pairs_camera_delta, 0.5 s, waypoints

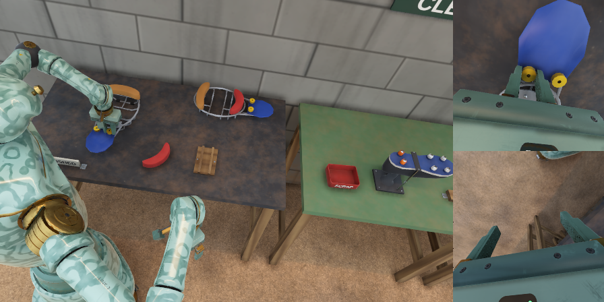R -124 277 1038, -11 58 81, -63 -67 39, 110. L -491 -86 1410, -12 59 80, -98 -20 0, 25. Base. Camera 1218, 11 -58 -81

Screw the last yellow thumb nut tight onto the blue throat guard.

R: position x=+0 y=+0 z=+0 | L: position x=+1 y=-1 z=+0 rotation rx=-4.2 ry=+19.8 rz=+27.2 grip=-10 | base forward=+0 left=+0 turn_left=+0.0
